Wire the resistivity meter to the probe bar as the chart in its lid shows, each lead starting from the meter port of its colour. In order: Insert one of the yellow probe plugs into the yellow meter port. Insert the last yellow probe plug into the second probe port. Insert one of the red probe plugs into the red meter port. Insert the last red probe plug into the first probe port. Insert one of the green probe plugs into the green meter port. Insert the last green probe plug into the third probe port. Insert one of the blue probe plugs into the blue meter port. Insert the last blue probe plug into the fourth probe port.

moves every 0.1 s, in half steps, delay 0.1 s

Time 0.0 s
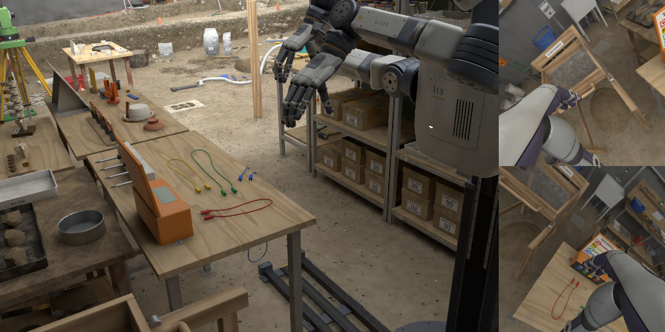C525 R532582580500600500412500452096t515488623i521606624m504606625r487607622l472604602e563586655 L529586503500600500588500548096t515512623i521394624m504394625r487393622l472396602e597547445

hold
B500497501
B500489503
B500478506
B500467510
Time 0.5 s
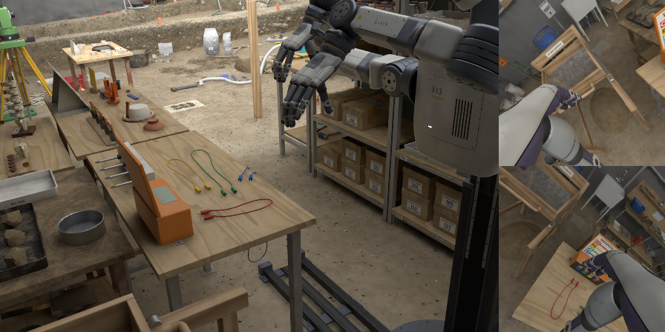C525 R530582581500600501413500452096t515488623i521606624m504606625r487607622l472604602e560586659 L528586505500600500587500549096t515512623i521394624m504394625r487393622l472396602e595547449

B500457513
B499449515
B498443517
B498438519
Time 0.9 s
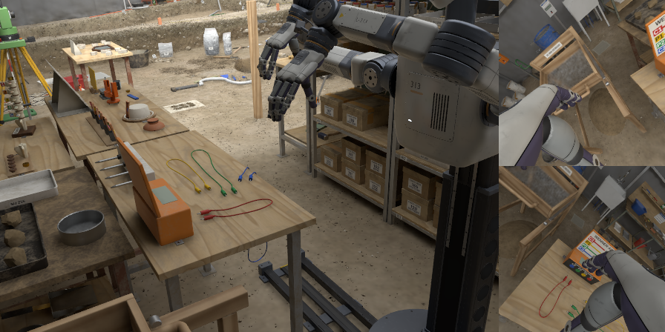C525 R518582596500600500415500448096t515488623i521606624m504606625r487607622l472604602e545586673 L519586519500600500585500553096t515512623i521394624m504394625r487393622l472396602e590547465

B497434520
B495433520
B494434520
B494436519
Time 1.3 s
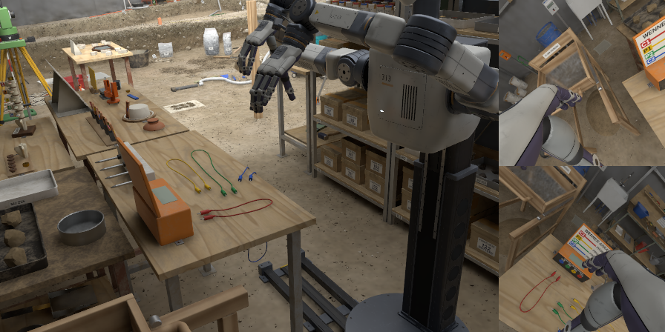C525 R502583614500600500418500443096t515488623i521606624m504606625r487607622l472604602e524586693 L508586538500600500582500558096t515512623i521394624m504394625r487393622l472396602e582547488

B494441518
B493447516
B493454515
B494463512
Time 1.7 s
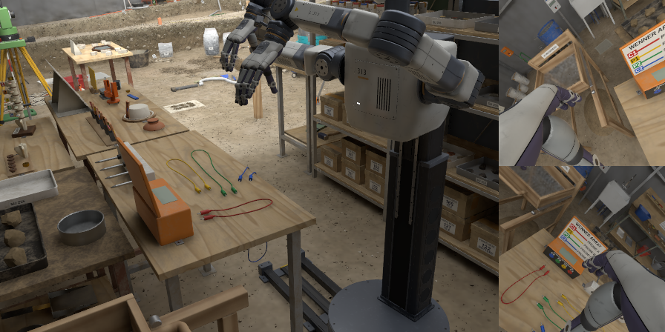C525 R489583630500600500421500438096t515488623i521606624m504606625r487607622l472604602e507586709 L499586554500600500578500562096t515512623i521394624m504394625r487393622l472396602e575547507

B495473508
B497483505
hold
hold
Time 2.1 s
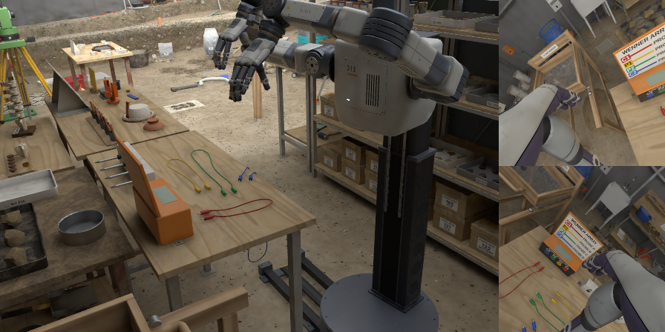C525 R485583635500600500422500437096t515488623i521606624m504606625r487607622l472604602e502586715 L496586559500600499577500563096t515512623i521394624m504394625r487393622l472396602e573547514

hold
hold
hold
hold
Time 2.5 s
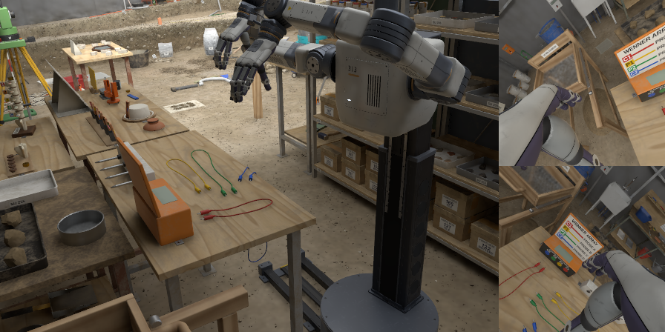C525 R485582634500600500422500437096t515488623i521606624m504606625r487607622l472604602e502586714 L497586558500600500577500563096t515512623i521394624m504394625r487393622l472396602e574547514

hold
hold
hold
R500502500 L500502500
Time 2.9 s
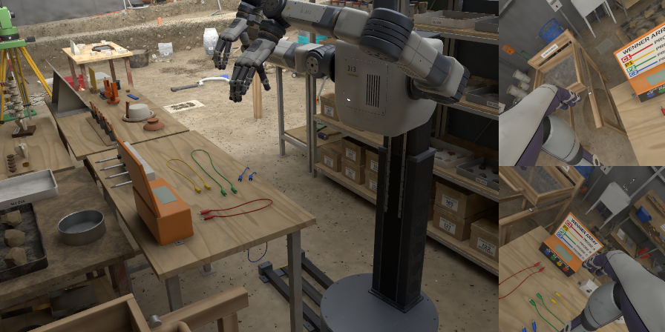C525 R485582634500600500422500437096t515488623i521606624m504606625r487607622l472604602e502586714 L497586558500600500577500563096t515512623i521394624m504394625r487393622l472396602e573547514

R499512501e500512500 L499512501e500512500
R499528501e500526500 L499528501e500528500
R500540500e500540500 L500540500e500540500
R501550499e500548500 L501550499e500546497
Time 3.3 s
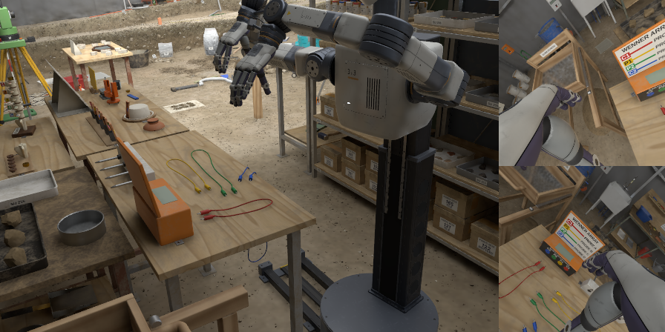C525 R485588634500600500422500437096t515488623i521606624m504606625r487607622l472604602e502591714 L496592559500600500577500563096t515512623i521394624m504394625r487393622l472396602e573552514

R501552499e500550500 L501552499e500546497
R500546500e500544500 L500546500e500544500
R500544500e500544500 L500544500e500544500
R500542500e500542500 L500542500e500542500
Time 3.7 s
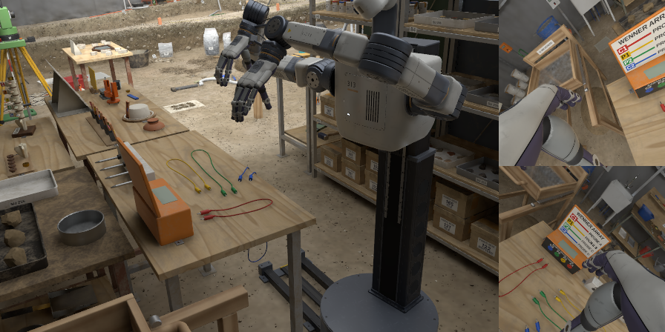C525 R485599634500600500422500437096t515488623i521606624m504606625r487607622l472604602e502602714 L497602559500600500577500563096t515512623i521394624m504394625r487393622l472396602e573562514

R500540500e500540500 L500540500e500542500
R500542500e500542500 L500542500e500542500
R500540500e500542500 L500542500e500542500
R500540500e500540500 L500540500e500542500
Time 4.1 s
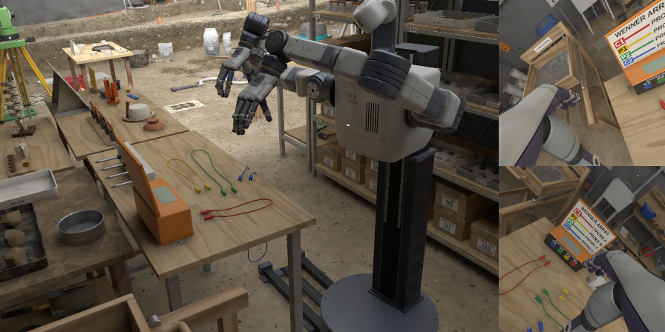C525 R485608634500600500422500437096t515488623i521606624m504606625r487607622l472604602e502611714 L497611559500600500577500563096t515512623i521394624m504394625r487393622l472396602e573571514

R500542500e500542500 L500542500e500542500
R500542500e500542500 L500542500e500542500
R500536500e500536500 L500536500e501540501
R500522500e500524500 L500522500e502530504
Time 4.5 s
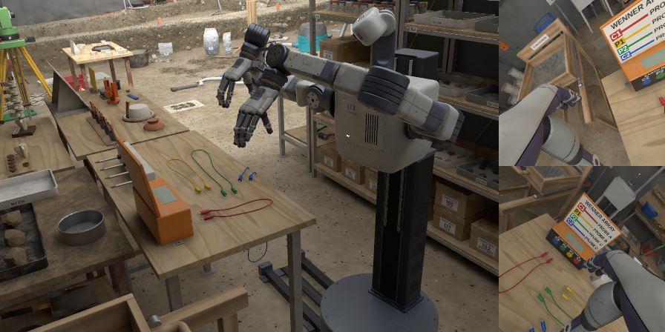C525 R485616634500600500422500437096t515488623i521606624m504606625r487607622l472604602e502620714 L497620559500600500577500563096t515512623i521394624m504394625r487393622l472396602e573580514

R500508500
hold
hold
hold
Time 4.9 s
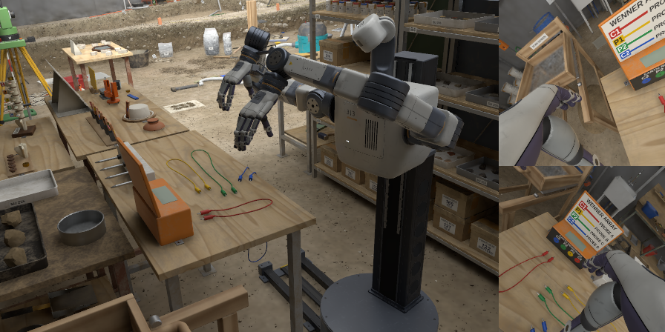C525 R485617634500600500422500437096t515488623i521606624m504606625r487607622l472604602e502621714 L497621559500600500577500563096t515512623i521394624m504394625r487393622l472396602e573582514

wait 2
Rr500498500
Ri501500500m501500500r500475500l501490505
Ri502500500m502500500r501445484l504460505
Ri502500500r502442458l507438483
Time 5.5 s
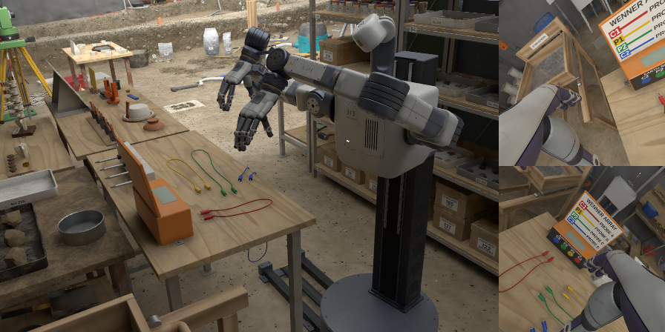C525 R485617634500600500422500437096t515488623i522605624m505606625r487589622l473598606e502621714 L497621559500600500577500563096t515512623i521394624m504394625r487393622l472396602e573582514

Rr502464448l506450456
Rr501489463l503478457
Rr501499485l500498475
Rr501500496l500500494
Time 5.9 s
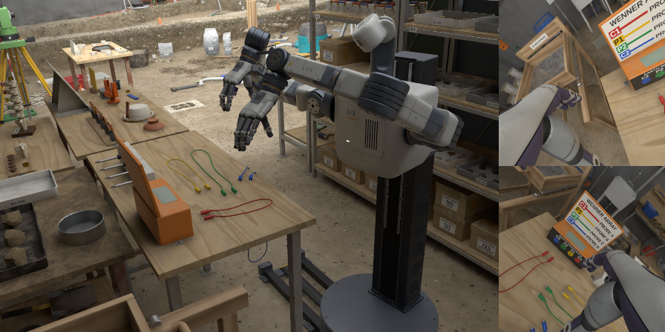C525 R485617634500600500422500437096t515488623i523606624m506606625r490540568l479538565e502621714 L497621559500600500577500563096t515512623i521394624m504394625r487393622l472396602e573582514

R497504500t500506501i500491501m500493500l500500496
R492514500t500512501i500485501m500488500r500500499
R482530499500502500500t500514501i501487500m500488500
R469550501499504499500t500513500i501489500m500488500
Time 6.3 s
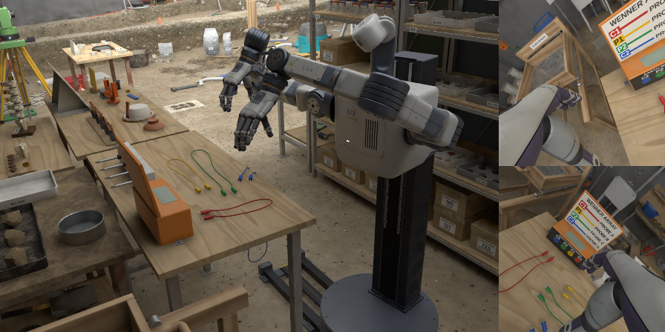C525 R484619634500600500422500437083t515497624i523593626m506597625r490540566l478539560e502624715 L497621559500600500577500563096t515512623i521394624m504394625r487393622l472396602e573582514

R458566501499504499500t500513500i500488500m500488500
R450578500499504499500t500513500i500487500m500488500
R448586500499506499500t500512500i500488500m501488500
R446588502497506500500t500510500i500488500m501488500
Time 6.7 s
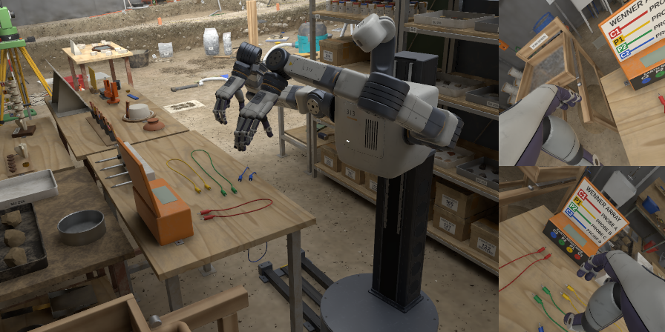C525 R474634634501600499420501440052t515513624i524578625m506582625r490540566l478539559e504637715 L497621559500600500577500563096t515512623i521394624m504394625r487393622l472396602e573582514

R445588500497506500500t500509500i500495500m500488500
R443588502497506500500t500509500i500495500m500495500
R443586502497506500500t500503500i500496500m500495500
R446584502499506499500t500503500i500497500
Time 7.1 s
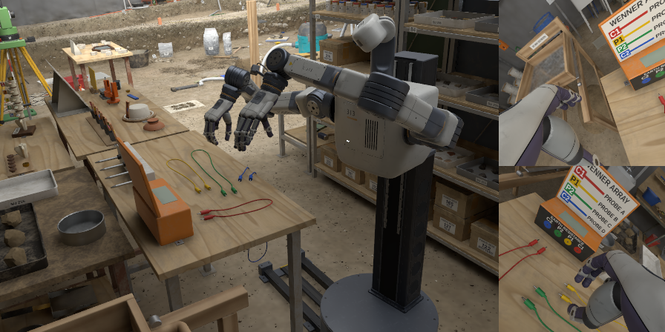C525 R463653634502600497418500443030t515524624i524569625m506570625r490540566l478539559e509648716 L497621559500600500577500563096t515512623i521394624m504394625r487393622l472396602e573582514

R448582500499506499500t500504499i500497499m500496499
R450580500497506500500t501514496i499493498m499493497r500500498l501501498
R453576500497506500500t500504499i500498499m500498499r499500500l501501500
R456568500497504500500t501507498i499496499m500496499r500500498l500501498e503504500
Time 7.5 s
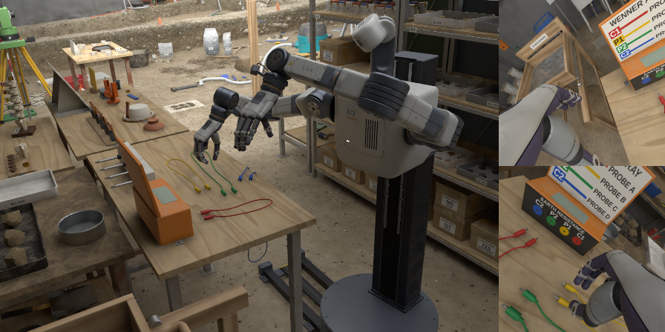C525 R452671634504600496415501447015t516533622i523563624m506564624r490540565l479539558e511652716 L497621559500600500577500563096t515512623i521394624m504394625r487393622l472396602e573582514

R460558501497504500500t499493502i500504501m500503502r500500501l500500501e500494503
R472544501e499500499
R483528500e499502499
R490516499
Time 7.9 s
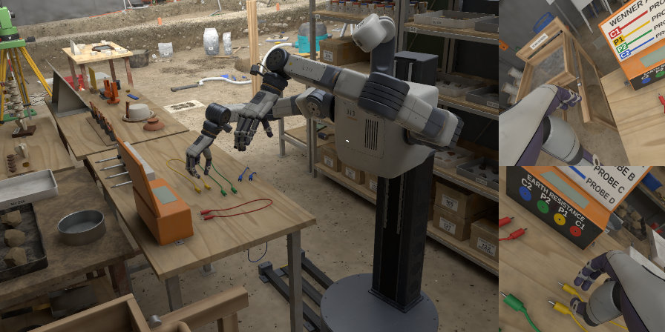C525 R444682635504600494414501449023t515528624i523566625m506566625r490540566l479539559e511652716 L497621559500600500577500563096t515512623i521394624m504394625r487393622l472396602e573582514

R494508500500502500500
R497502500
hold
hold
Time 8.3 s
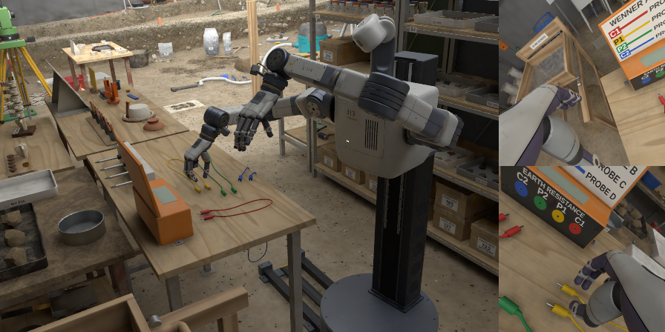C525 R443684635504600494414500449024t515527624i523566625m506566625r490540566l479539559e510651716 L497621559500600500577500563096t515512623i521394624m504394625r487393622l472396602e574582514

R490522490499500501500
R480542484499498501500
R483544486
R493534493
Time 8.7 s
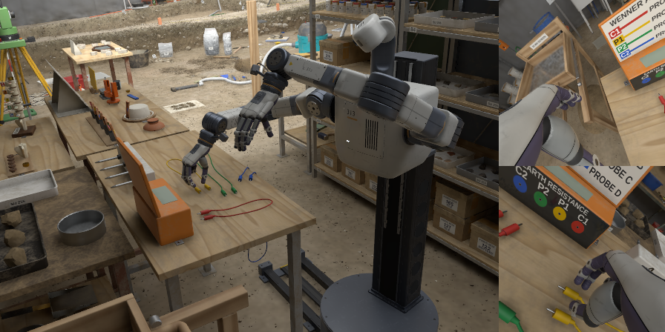C525 R440691632503600494414500449024t515527624i523566625m506566625r490540566l479539559e508650715 L497621559500600500577500563096t515512623i521394624m504394625r487393622l472396602e573582514

R501524499 L500500500
R501518501
R500512500
R500508500
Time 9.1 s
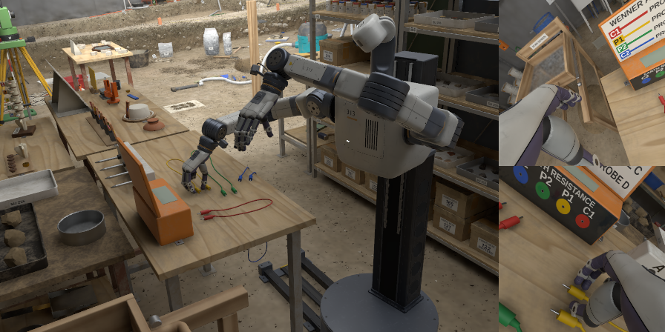C525 R440694632503600494414499449024t515527624i523566625m506566625r490540566l479539559e509652714 L497621559500600500577500563096t515512623i521394624m504394625r487393622l472396602e573582514

hold
Rm501502500
Rm501502501
hold
R500506500t500504500i500497500m500497501
Rm500496501
Rt500504500i500497500m500496500
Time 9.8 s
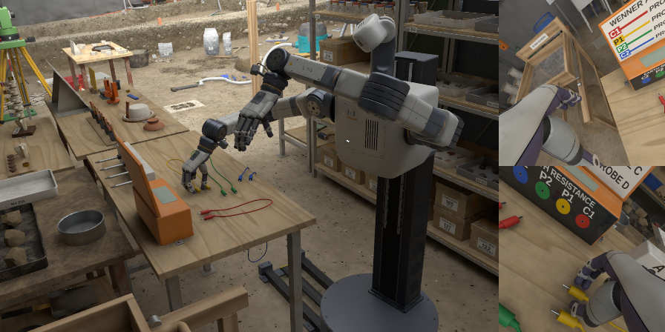C525 R440694632503600493414499449021t515529624i523565625m507565625r490540566l479539559e509652714 L497621559500600500577500563096t515512623i521394624m504394625r487393622l472396602e573582514

Rt500504500i500497500m500495500
Ri500497500m500495500
Rt500504500i500496500
Rt500504500i500496500m500496500
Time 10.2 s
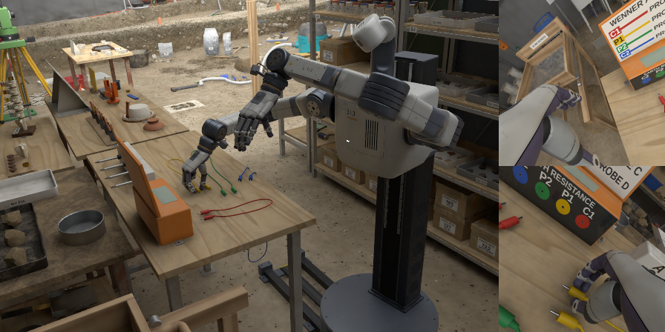C525 R440694632503600493414499449013t515532624i523561625m507560625r490540566l479539559e509652714 L497621559500600500577500563096t515512623i521394624m504394625r487393622l472396602e573582514

Rt500499500i500496500m499500500
Rt500505499i500499500m499498500
Rt502516494i499494497m499494497r500500498l500500498
Rt503527489i498489495m500489494r500500497
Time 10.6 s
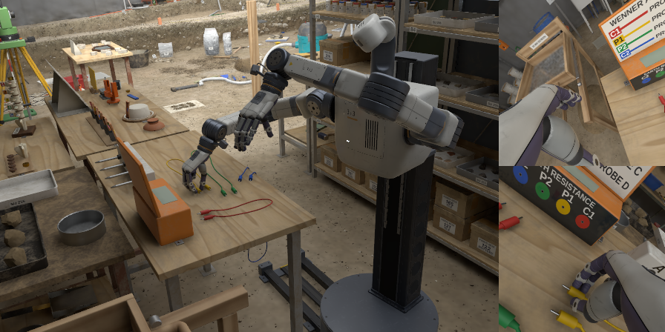C525 R440694632503600493414499449011t515533624i524559625m506559625r490540566l479539559e509652714 L497621559500600500577500563096t515512623i521394624m504394625r487393622l472396602e573582514

Rt504529488i498487495m499487494r500500497l501500497
R501504501t503527488m499487494r500500497
R500498500500502500500r500500497l501501498
R501488499500504500500r500500497l501501498
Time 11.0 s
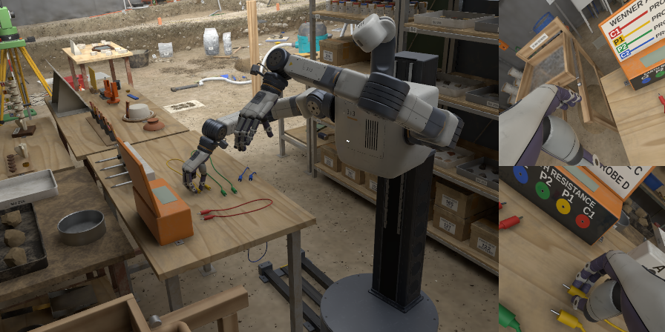C525 R440694632503600493414499449008t515536624i524559625m506558625r490540562l479539556e509652714 L497621559500600500577500563096t515512623i521394624m504394625r487393622l472396602e573582514

R503470494500510500500r500500497l500500498
R504454490500516500500t503526489l500500498
R507452484500526500500r500501497l500500498
R509458479501536499500
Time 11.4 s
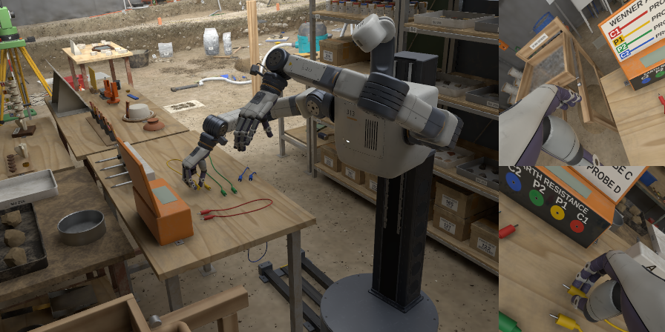C525 R441688630502600493410499457007t515536624i524559625m506558625r490540559l479540553e506649714 L497621559500600500577500563096t515512623i521394624m504394625r487393622l472396602e573582514

R508468474501544499500i497487494l500501498
R508480474500548500500
R509488473500550500500r499501499
R512490470500550500500
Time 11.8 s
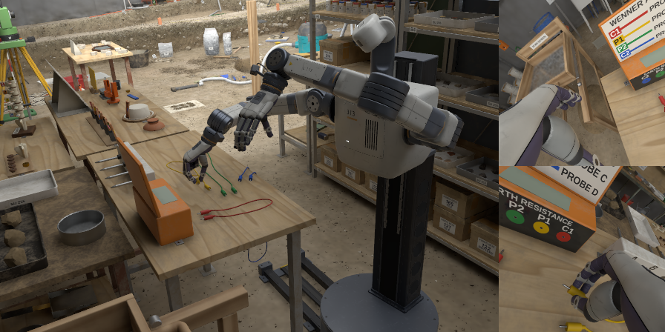C525 R443682625500600493401499489007t515536624i523559625m506558625r490541557l478541551e498650706 L497621559500600500577500563096t515512623i521394624m504394625r487393622l472396602e573582514

R512492467500550500500
R512494467501550499500r500502499l500501500
R510498469501550499500
R512500467500548500500e465508429
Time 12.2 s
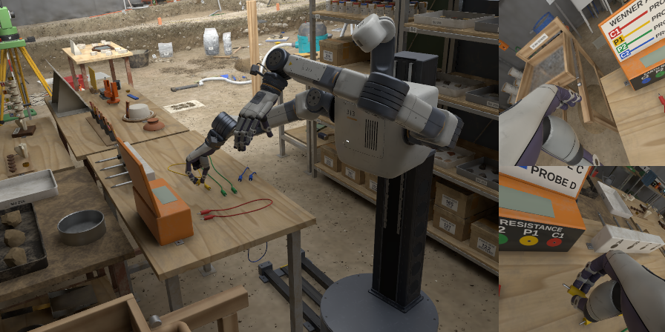C525 R445680619498600493404499526007t515536624i523559625m506558625r490543556l478542551e491662688 L496621559500600500577500563096t515512623i521394624m504394625r487393622l472396602e573582514

R512502470500544500500e454446459
R508502477501538499500e450408480
R508504483500534497500e457404481
R508508480499536499500e462408470
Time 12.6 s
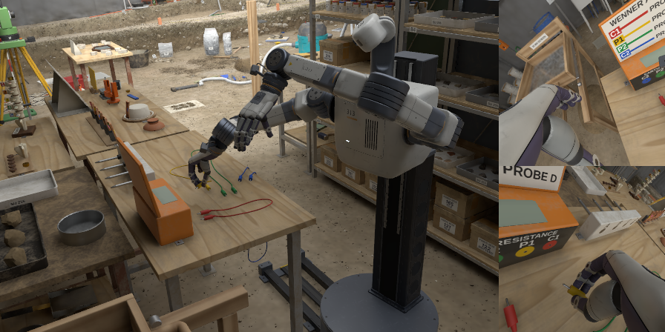C525 R447680613496600495416499555007t515536624i523559624m506558625r490543556l478542551e482647681 L497621559500600500577500563096t515512623i521394624m504394625r487393622l472396602e573582514

R506510479500540500500e466416460
R508512477500542500500e472430448
R509516476500542500500t502526489e477444445
R508514480500536500500e484462452
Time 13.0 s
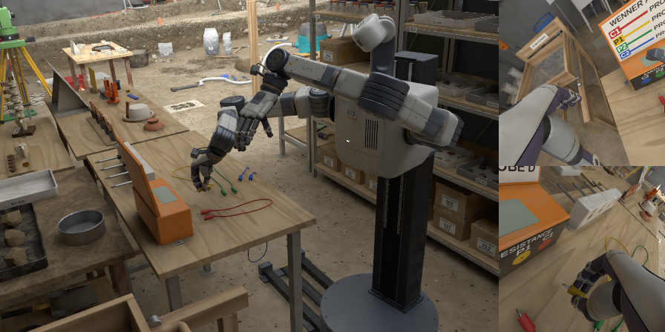C525 R449683608494600496436499577007t515536624i523559624m506558625r490543556l478542551e475632671 L496621559500600500577500563096t515512623i521394624m504394625r487393622l472396602e573582514

R505510486501526499500e490478463
R504506490501516499500e495488479
R503504494500510500500e497494486
R501504499e498496493
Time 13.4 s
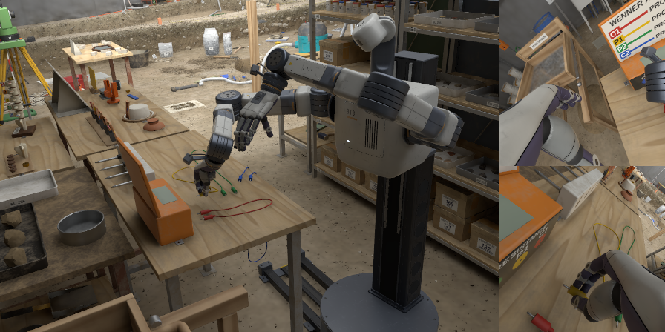C525 R450684605493600497451499587007t514536624i523558624m506558625r490543556l478542551e474629665 L496621559500600500577500563096t515512623i521394624m504394625r487393622l472396602e573582514

Re500496500
hold
hold
hold
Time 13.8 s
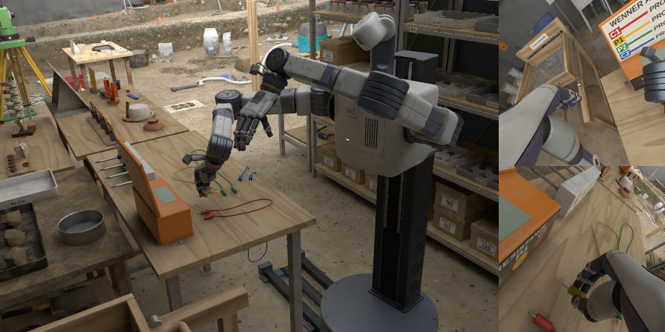C525 R450685605493600497452499588007t514536624i523558624m506558625r490543556l478542551e474628665 L497621559500600500577500563096t515512623i521394624m504394625r487393622l472396602e573581514

hold
R473500482500498500500e497486483
R445498468500496500500e493476463
R440498465
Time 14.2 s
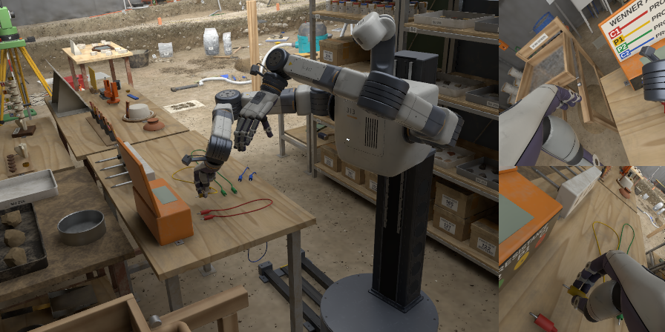C525 R446685603493600497451499587007t514536624i523558624m506558625r490543556l478542551e473625661 L497621559500600500577500563096t515512623i521394624m504394625r487393622l472396602e573581514

R450500472
R461500480499498501500
R471500487
R480498489
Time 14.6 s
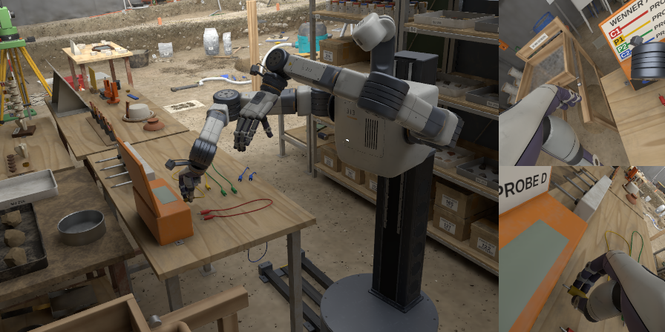C525 R436685597494600497450499586007t514536624i523558624m506558625r490543556l478542551e473625655 L496621559500600500577500563096t515512623i521394624m504394625r487393622l472396602e573582514

R484500491
R486502489
R486500489499502501500
R486500489499506501500
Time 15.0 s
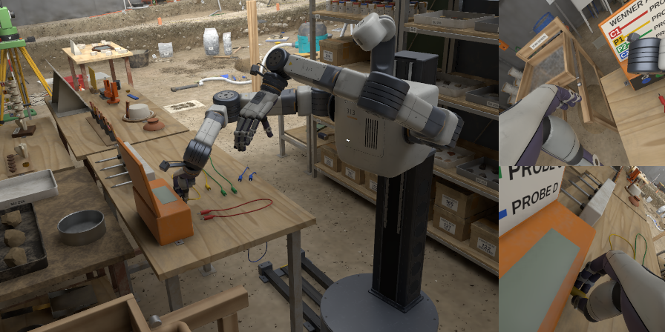C525 R432685595493600497450499587007t514536624i523559624m506558625r490543556l478542551e473626652 L497621559500600500577500563096t515512623i521394624m504394625r487393622l472396602e573582514

R484500488499510501500
R488502486499510501500
R491502486499506501500
R491504489m500486492
